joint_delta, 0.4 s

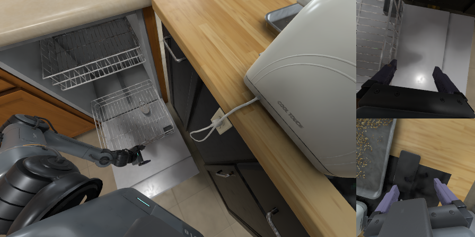R joints 155 2 117 77 73 57 -158, 465 -523 995, 23 -4 -97, -14 -99 1, 94. L joints 4 71 -90 121 19 -34 -139, 162 255 315, 33 -23 -91, -59 -81 -1, 94. Torso joints 137. Base. Camera 209 27 1164, 32 17 -93, 48 -88 0

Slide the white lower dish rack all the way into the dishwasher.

L499493500489499505502500
